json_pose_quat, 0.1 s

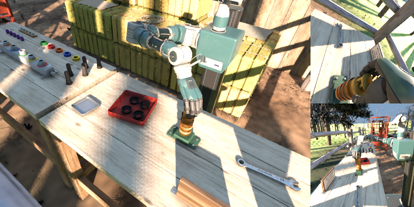R 518 98 182, 1 0 -100, 46 89 0, 49, tips 16 15 124, 21 79 126, 4 79 125, -12 80 122, -27 82 109. Base. Camera 1125 300 731, -65 -40 -65, -56 83 5
{"arm": {"position": [0.518, 0.098, 0.182], "rotation": [0.005, 0.238, 0.971, -0.001], "gripper": 0.049, "thumb": [0.016, 0.015, 0.124], "index": [0.021, 0.079, 0.126], "middle": [0.004, 0.079, 0.125], "ring": [-0.012, 0.080, 0.122], "little": [-0.027, 0.082, 0.109]}, "base": [0.000, 0.000, 0.000]}

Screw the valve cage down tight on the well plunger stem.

{"arm": {"position": [0.519, 0.096, 0.181], "rotation": [0.003, 0.026, 1.000, -0.001], "thumb": [0.015, 0.015, 0.124], "index": [0.021, 0.078, 0.126]}}
